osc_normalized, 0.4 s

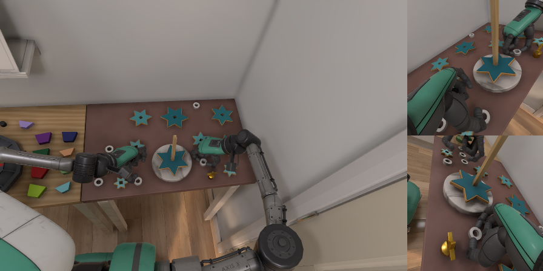R 474 -390 816, -14 7 -99, 42 91 1, 10, tips 18 28 107, 18 63 108, 6 44 69, -9 40 61, -21 39 55. L 424 -176 858, -14 -38 -91, -94 34 0, 26, tips 16 -19 106, 16 -76 107, 6 -44 74, -10 -41 66, -21 -39 59. Base. Camera 103 -249 1667, 49 -15 -86, -3 -99 15

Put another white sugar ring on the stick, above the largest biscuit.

[0.000, 0.000, 0.000, 0.000, 0.000, 0.000, 1.00, 0.000, 0.000, 0.000, 0.000, 0.000, 0.000, 0.000, 0.000, -0.024, -0.001, 0.005, -0.020, -0.007, 0.009, -0.012, -0.118, 0.020, -0.086, 0.000, 0.000, 0.000, 0.46, 0.000, 0.000, 0.000, 0.001, 0.007, 0.005, 0.000, 0.000, 0.000, 0.000, 0.000, 0.000, -0.001, 0.000, 0.007, 0.000, 0.000, 0.000]
